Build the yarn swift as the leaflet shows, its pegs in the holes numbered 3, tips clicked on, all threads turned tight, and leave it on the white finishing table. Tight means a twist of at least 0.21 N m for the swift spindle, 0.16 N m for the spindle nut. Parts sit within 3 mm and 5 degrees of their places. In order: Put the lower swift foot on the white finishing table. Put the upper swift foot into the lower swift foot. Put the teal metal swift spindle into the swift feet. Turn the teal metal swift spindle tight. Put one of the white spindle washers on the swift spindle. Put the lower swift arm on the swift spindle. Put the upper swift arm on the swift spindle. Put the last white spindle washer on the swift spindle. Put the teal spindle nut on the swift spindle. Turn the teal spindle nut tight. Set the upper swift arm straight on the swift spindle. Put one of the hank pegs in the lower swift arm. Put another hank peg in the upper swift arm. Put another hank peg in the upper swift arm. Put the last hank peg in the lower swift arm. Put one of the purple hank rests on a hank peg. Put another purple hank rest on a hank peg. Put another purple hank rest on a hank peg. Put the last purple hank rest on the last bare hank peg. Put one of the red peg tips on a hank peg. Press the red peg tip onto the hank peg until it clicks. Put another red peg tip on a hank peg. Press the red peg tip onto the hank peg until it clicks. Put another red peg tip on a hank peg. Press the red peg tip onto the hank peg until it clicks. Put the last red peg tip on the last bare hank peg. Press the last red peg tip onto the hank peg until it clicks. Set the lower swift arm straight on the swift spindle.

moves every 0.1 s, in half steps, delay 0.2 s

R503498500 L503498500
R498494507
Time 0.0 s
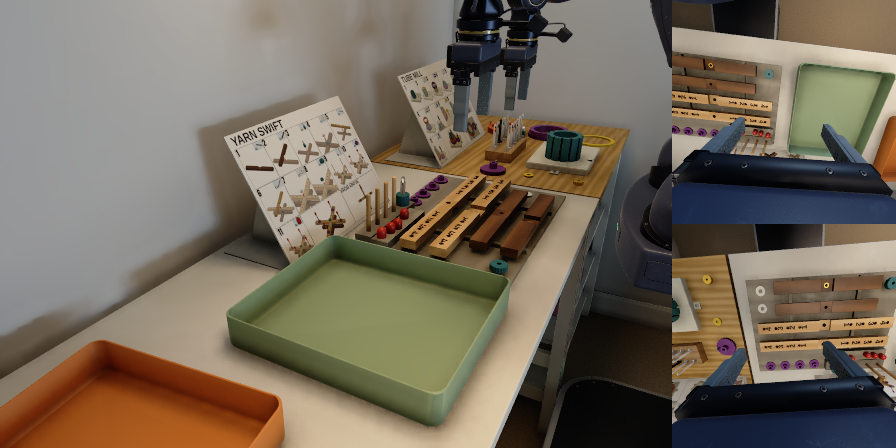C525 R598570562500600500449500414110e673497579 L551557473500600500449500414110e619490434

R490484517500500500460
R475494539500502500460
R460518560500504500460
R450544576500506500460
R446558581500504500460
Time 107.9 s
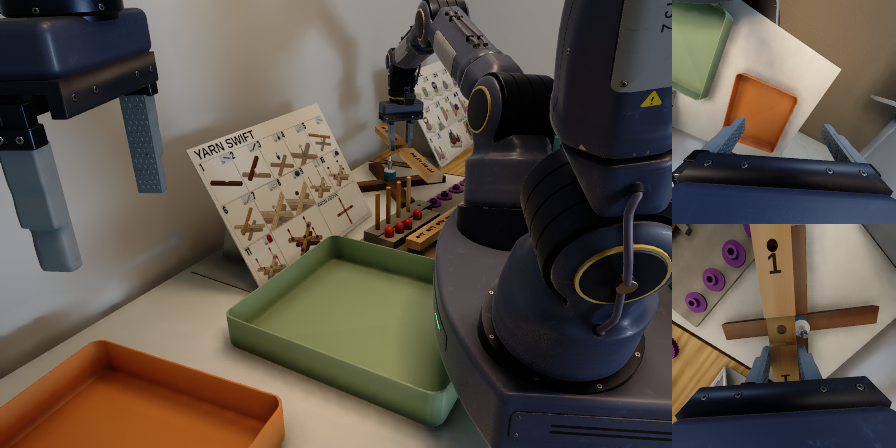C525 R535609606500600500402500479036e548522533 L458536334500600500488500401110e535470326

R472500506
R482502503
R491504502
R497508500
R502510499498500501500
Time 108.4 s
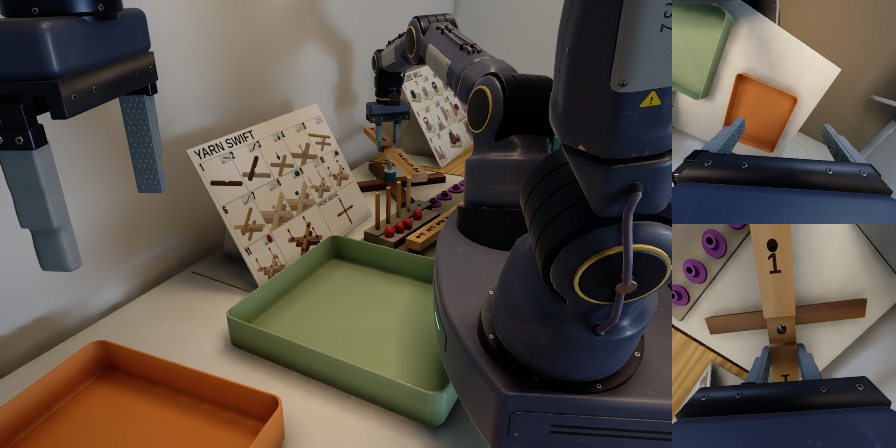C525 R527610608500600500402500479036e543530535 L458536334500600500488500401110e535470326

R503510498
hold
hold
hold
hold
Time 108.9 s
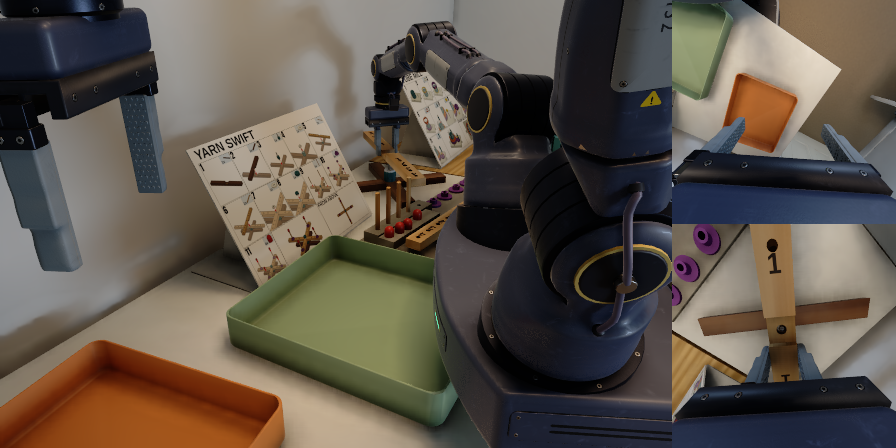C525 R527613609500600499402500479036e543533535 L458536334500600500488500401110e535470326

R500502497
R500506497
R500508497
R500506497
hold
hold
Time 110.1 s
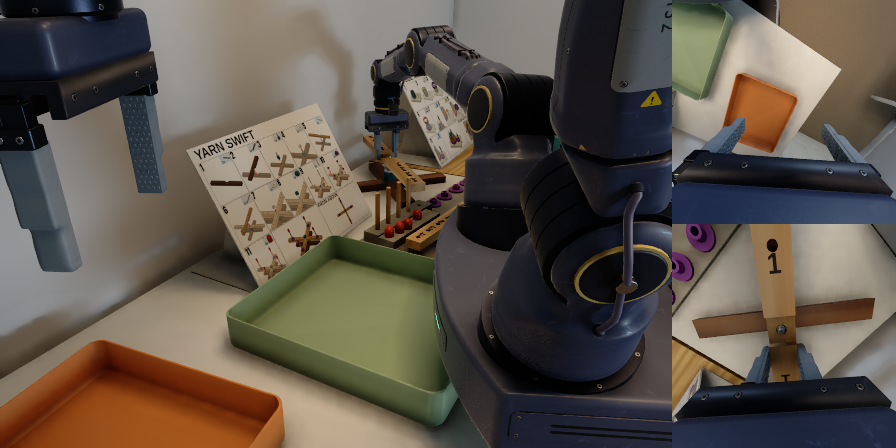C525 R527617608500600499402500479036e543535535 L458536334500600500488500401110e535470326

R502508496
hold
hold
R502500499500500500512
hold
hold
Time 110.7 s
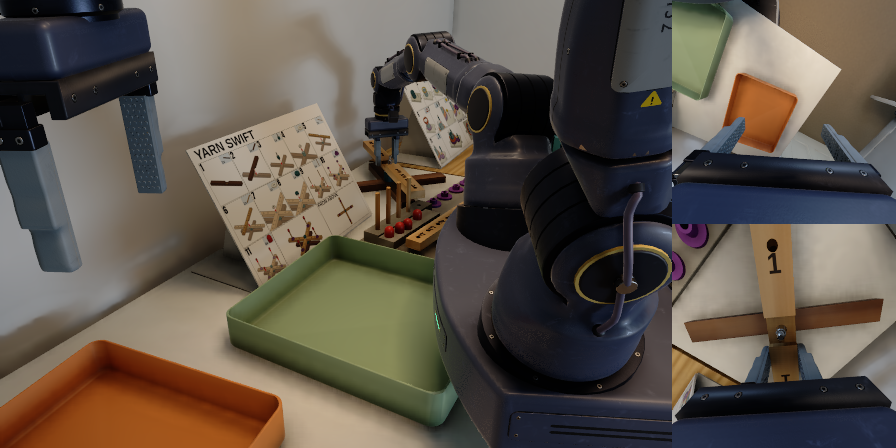C525 R527620608500600499402500479036e543538536 L458536334500600500488500401110e535470326

hold
hold
hold
hold
hold
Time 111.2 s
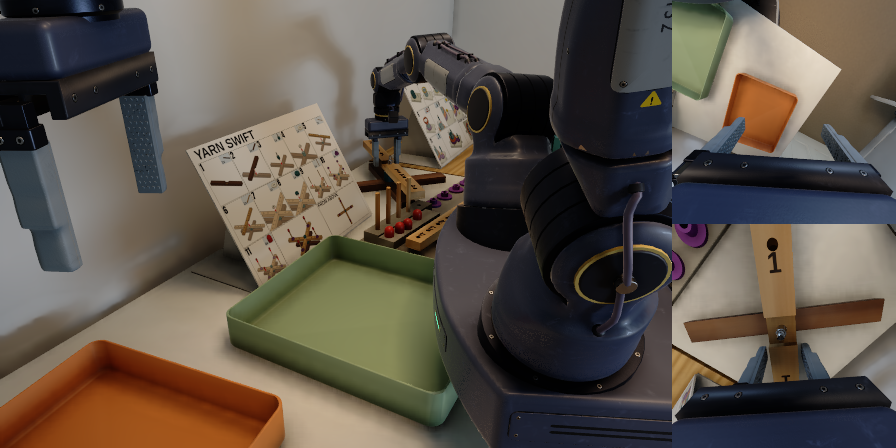C525 R527621608500600499402500479048e543539536 L458536334500600500488500401110e535470326

R505478494500502500500
R509458488500504500500
R521436474502510499500
R536430455500520500503
R552436433501528502500
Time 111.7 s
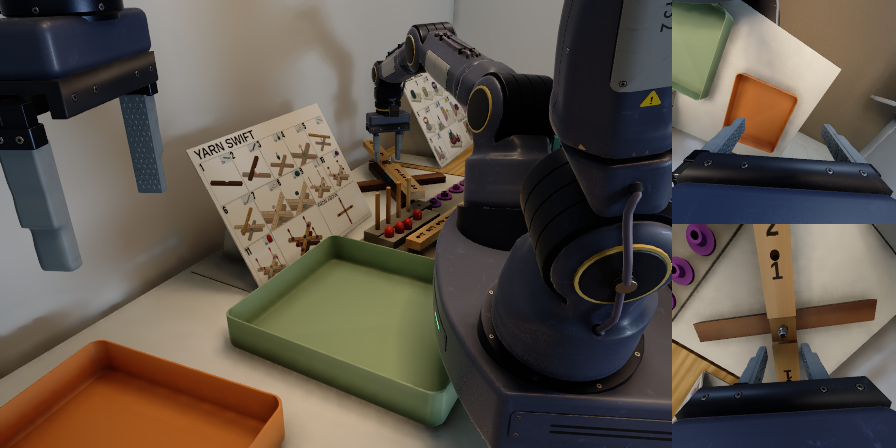C525 R528615607500600499402500481048e543534535 L458536334500600500488500401110e535470326

R564452416500534500500
R572470406500540500500
R575486403498542501500
R575500403498540501500
R576508402499540498500
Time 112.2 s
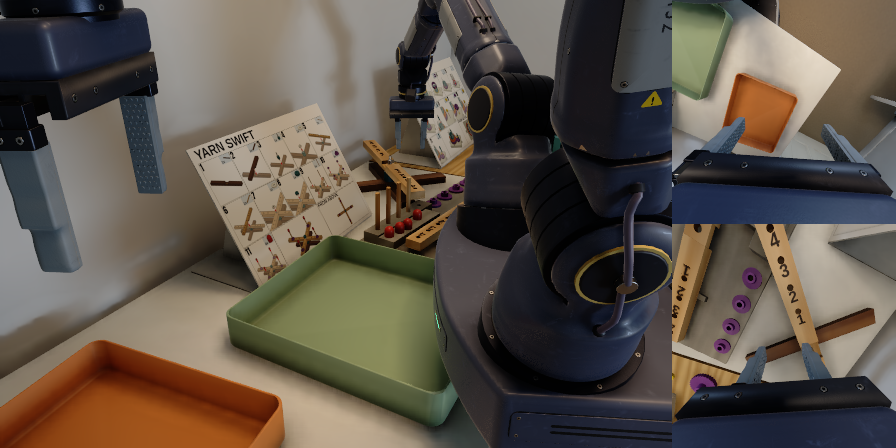C525 R545603585499600500401499514051e551499522 L458536334500600500488500401110e535470326

R573516404499540498500
R573522407497540500500
R571532408498538501500
R566538415500536500500
R557542429500530500500
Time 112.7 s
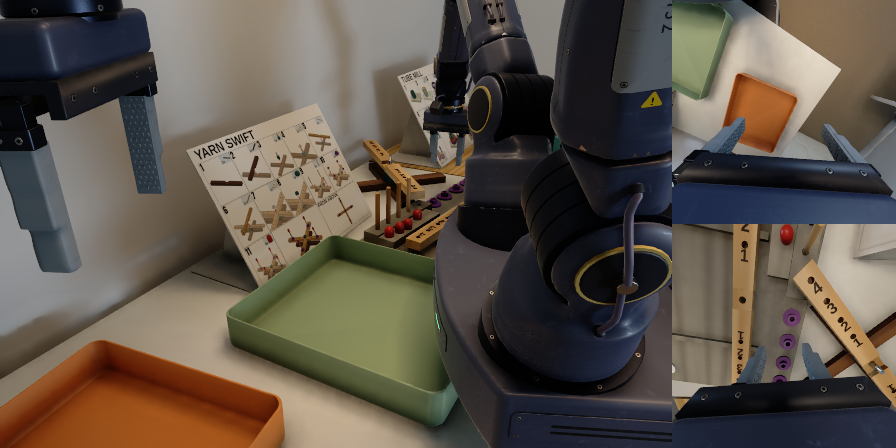C525 R562607563500600500411500546051e556489514 L458536334500600500488500401110e535470326

R547544442499524498500
R531544461499516498500
R516536478500508500500
R506520491
hold
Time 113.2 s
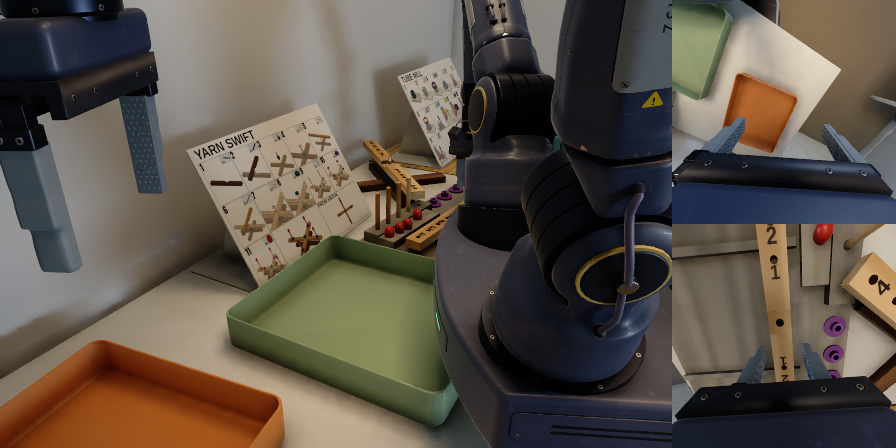C525 R573619548500600500424500564051e560489515 L458536334500600500488500401110e535470326

R502498499500500500500
R502498499
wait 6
R500500500
hold
hold
hold
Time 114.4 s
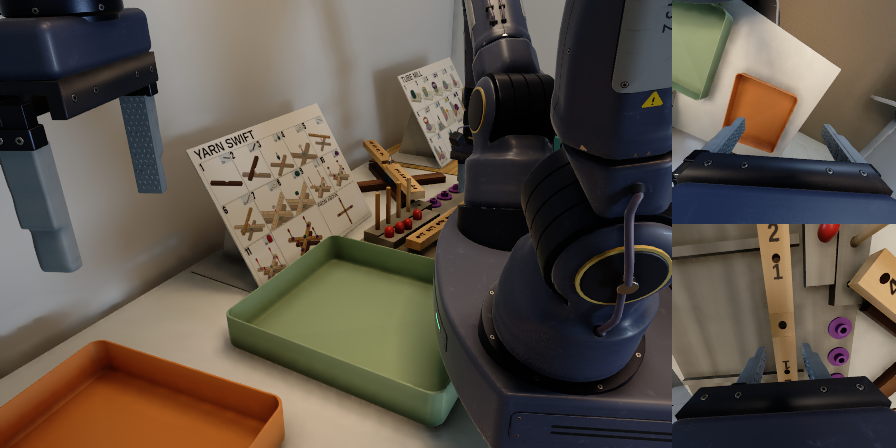C525 R573620548500600500424500565051e561491517 L458536334500600500488500401110e535470326

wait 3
R502512499
R503524500
R503528500
R503528500
R502526499
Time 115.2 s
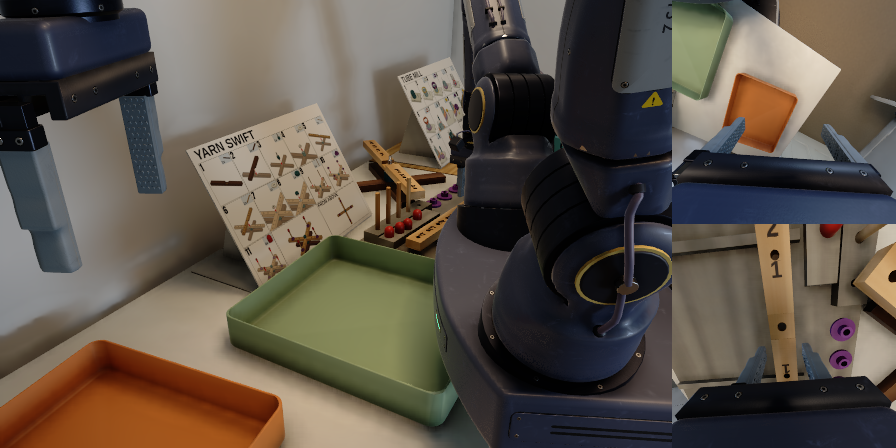C525 R574624548500600500424500565051e562494519 L458536334500600500488500401110e535470326

R502522499
R502512499
hold
hold
R502498499500500500460
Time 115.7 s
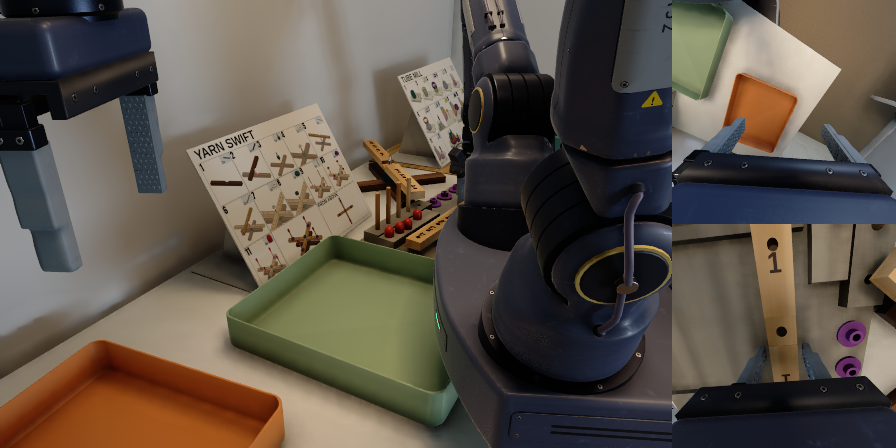C525 R574629548500600500424500565051e562498522 L458536334500600500488500401110e535470326

R502498499500500500460
R502498499500500500460
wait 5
R500500497500500500464
hold
hold
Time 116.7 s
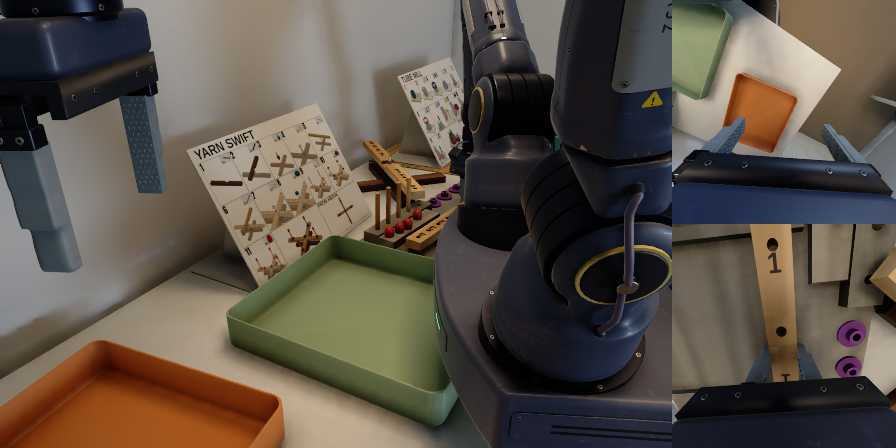C525 R574629548500600500424500565036e562498522 L458536334500600500488500401110e535470326

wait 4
R500478500
R501452502
R504418509500504500500
R507394520500510500500
R511382542500520500500
R516392561500528500500e502466463
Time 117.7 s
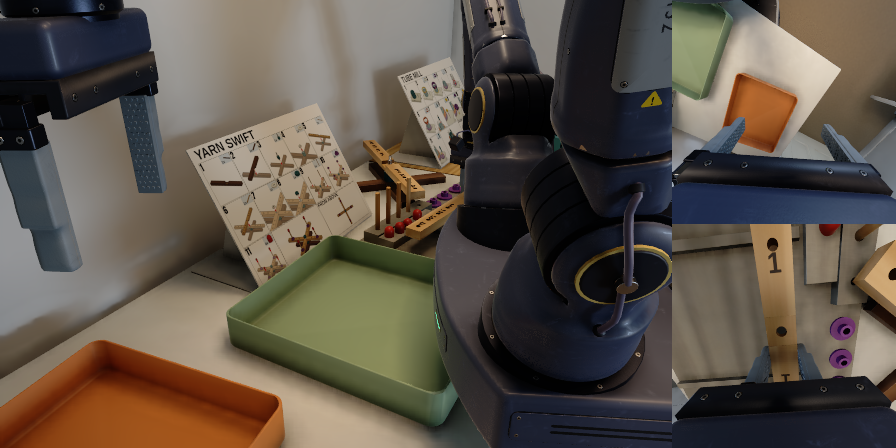C525 R574617549500600500425500566036e560488513 L458536334500600500488500401110e535470326

R517406585500538500500
R512424602500546500500
R490450613500550500500
R469472619502550499500
R437500603502542499500
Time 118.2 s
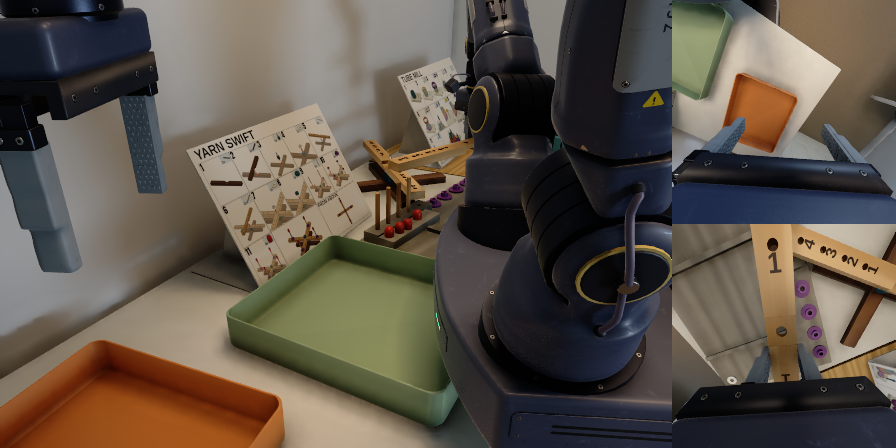C525 R577594566500600499447500584036e559485510 L458536334500600500488500401110e535470326

R413518584503532500500
R397534556501520502500
R391546535501510502500
R398552517
R419550506
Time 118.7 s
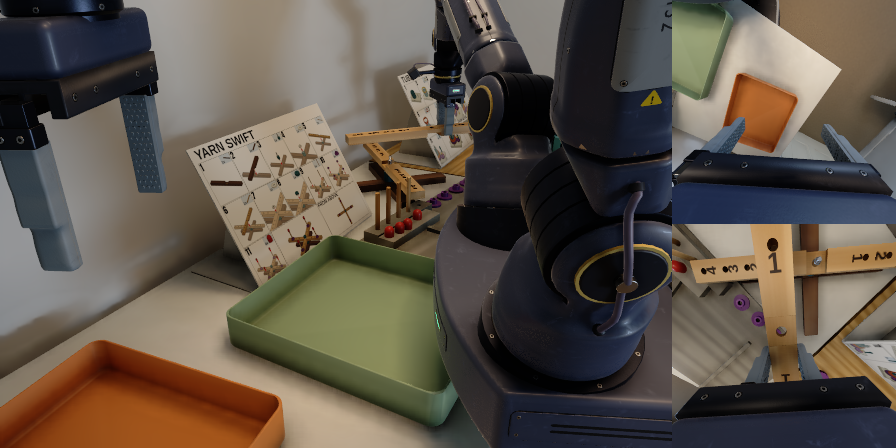C525 R560595591500600499479501598036e550500523 L458536334500600500488500401110e535469326

R444544499
R470536497
R489518498
R497504500
hold
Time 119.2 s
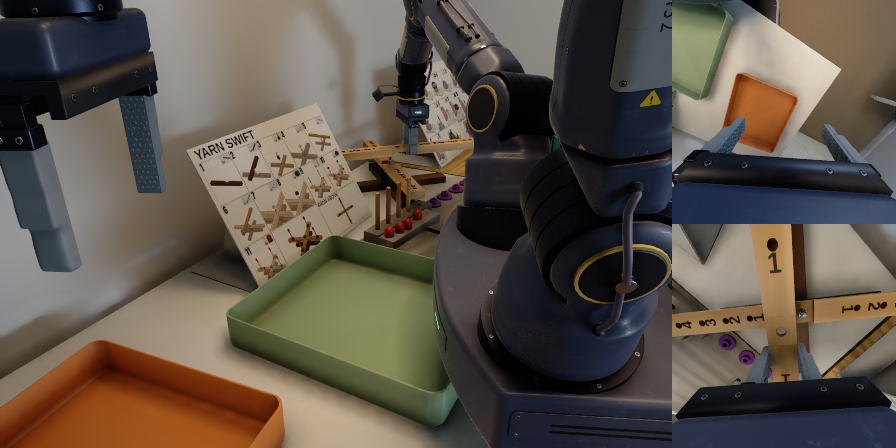C525 R541608594500600500480500598036e541510526 L458536334500600500488500401110e535469326

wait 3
R502496496
hold
R503494498
hold
hold
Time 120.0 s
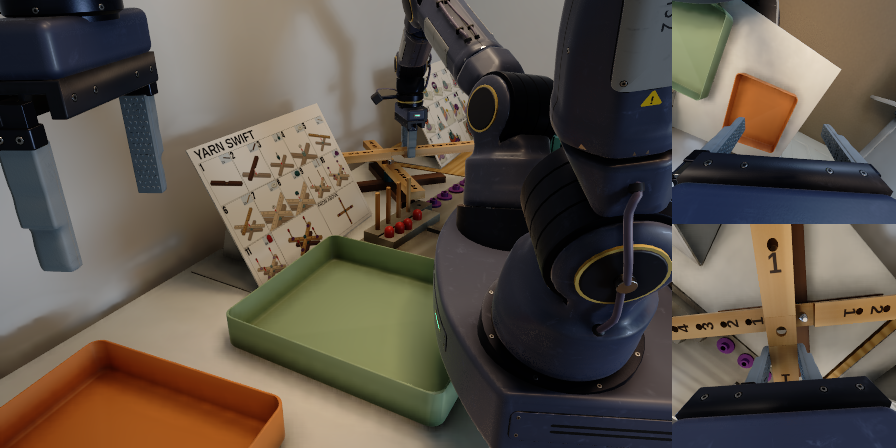C525 R540609594500600500480500598036e540510527 L458536334500600500488500401110e535469326

hold
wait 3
R496498511
R491500524
R487500532500498500500
R487500532
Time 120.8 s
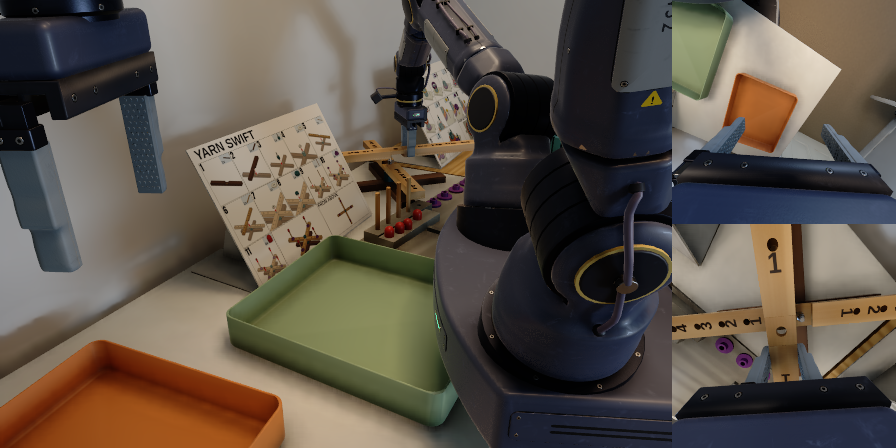C525 R540609596500600500480500598036e540511527 L458536334500600500488500401110e535469326

R491504522503498500500
R497510510
R501512502
R502512499
R502512499
